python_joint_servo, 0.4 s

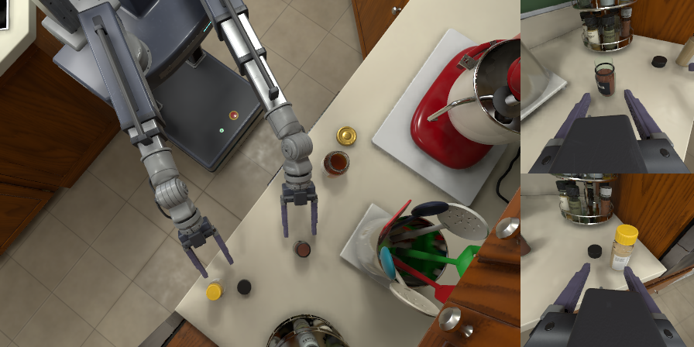R joints 29 18 18 6 -31 -7, 618 -466 963, 78 -36 -51, -42 -91 0, 64. L joints -27 99 119 31 -37 -37, 739 -259 962, 58 -63 -52, -74 -67 0, 64. Torso joints 596. Camera 650 -319 1887, -10 13 -99, 80 60 0
right.servo_j([0.500, 0.018, 0.018, 0.107, -0.541, -0.128])
right.gripper.move(0.064)
left.servo_j([-0.466, 0.099, 0.119, 0.539, -0.643, -0.646])
left.gripper.move(0.064)
torso.move(0.596)

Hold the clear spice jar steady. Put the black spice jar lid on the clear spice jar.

right.servo_j([0.260, 0.029, 0.029, -0.671, -0.691, 0.799])
right.gripper.move(0.058)
left.servo_j([-0.465, 0.099, 0.118, 0.542, -0.642, -0.648])
